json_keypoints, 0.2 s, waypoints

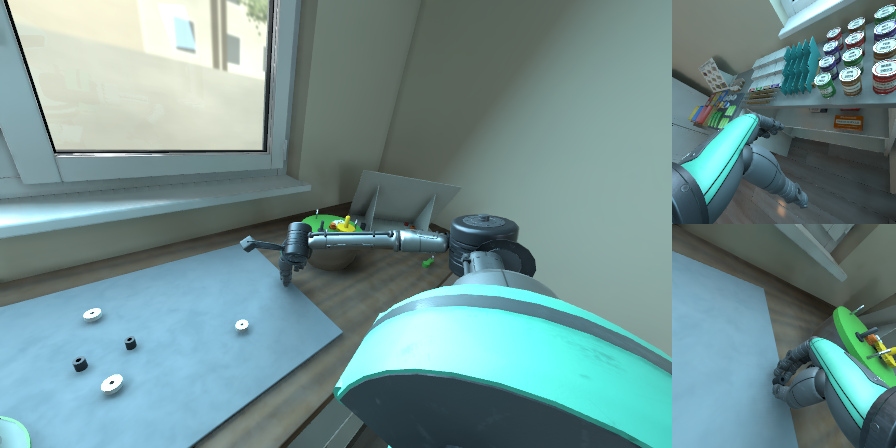R 472 -508 27, 2 -4 -100, 65 -76 4, 9, tips 15 32 125, 24 57 126, 6 55 126, -10 40 66, -22 39 59. L 389 428 212, 0 0 -100, -86 -51 0, 96, tips 15 12 123, 21 -106 124, 4 -106 125, -13 -107 122, -28 -104 102. Base. Head -59 20. Camera 140 -80 478, 40 -81 -44, -84 -51 17
{"right": {"points": [469.5, -502.7, 146.4, 462.1, -496.7, 25.9, 480.9, -518.8, 27.2], "thumb": [14.7, 32.0, 124.9], "index": [24.1, 56.6, 125.9], "middle": [6.0, 55.5, 125.8], "ring": [-9.5, 39.9, 65.6], "little": [-21.6, 39.3, 59.1]}, "left": {"points": [388.8, 429.0, 332.3, 338.7, 399.2, 212.4, 438.8, 457.8, 212.1], "thumb": [15.1, 12.0, 123.1], "index": [21.1, -105.7, 124.2], "middle": [4.0, -106.2, 125.3], "ring": [-12.5, -106.9, 121.5], "little": [-28.1, -104.4, 102.2]}, "base": [0.0, 0.0, 0.000], "head": [-1.034, 0.354]}

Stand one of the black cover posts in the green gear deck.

{"right": {"points": [468.7, -501.8, 146.4, 464.5, -499.5, 26.1, 477.4, -514.8, 27.0], "thumb": [16.7, 46.0, 120.9], "index": [23.1, 49.6, 123.9], "middle": [6.0, 53.5, 123.8], "ring": [-9.5, 39.9, 62.6], "little": [-20.6, 39.3, 57.1]}, "left": {"points": [389.0, 428.7, 332.2, 338.5, 399.1, 212.5, 438.8, 457.4, 212.0]}, "base": [0.2, 0.4, 0.000], "head": [-1.032, 0.355]}
